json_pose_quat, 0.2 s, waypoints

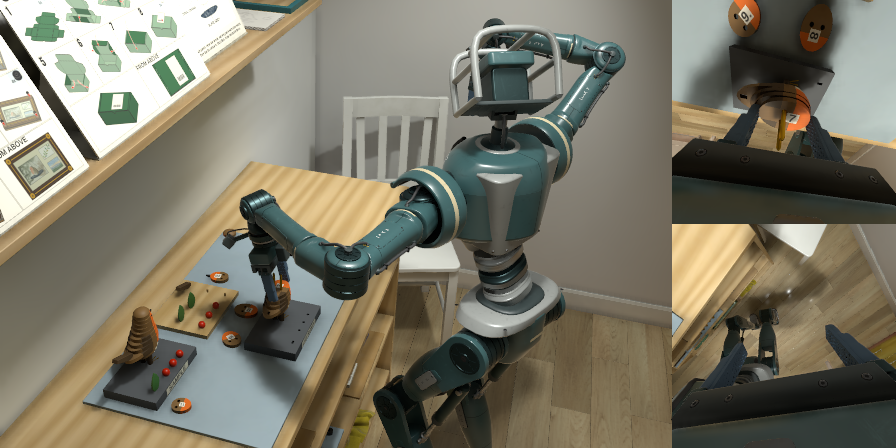R 287 -302 1187, 0 0 -100, 0 -100 0, 110. L 233 487 975, -18 -11 -98, 50 -86 0, 67. Base. Camera -827 1312 1979, 62 -58 -53, -68 -74 2
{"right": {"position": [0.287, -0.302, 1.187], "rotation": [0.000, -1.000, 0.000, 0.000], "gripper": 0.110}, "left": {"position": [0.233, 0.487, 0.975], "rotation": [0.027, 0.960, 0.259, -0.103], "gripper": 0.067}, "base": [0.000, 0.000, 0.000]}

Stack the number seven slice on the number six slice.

{"left": {"position": [0.233, 0.487, 0.974], "rotation": [0.027, 0.960, 0.259, -0.104], "gripper": 0.081}}
